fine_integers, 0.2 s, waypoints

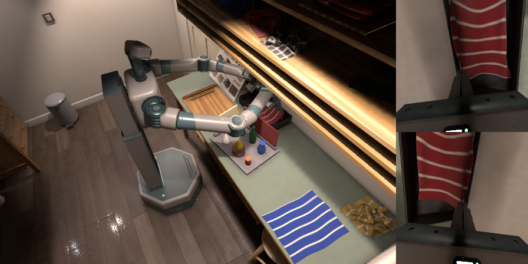R 879 -222 109, 50 7 -86, 85 12 51, 2. L 851 -19 109, 50 7 -86, -85 -12 -51, 2. Base. Camera 93 -1236 1318, 13 65 -75, 94 -31 -11
87910,-22193,10855,17987,20663,5655,186,85087,-1927,10946,-20367,17714,-4759,182,0,0,0

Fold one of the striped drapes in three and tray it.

88163,-22066,10655,18013,20677,5595,0,85529,-1863,10746,-20299,17644,-4854,0,29,63,2
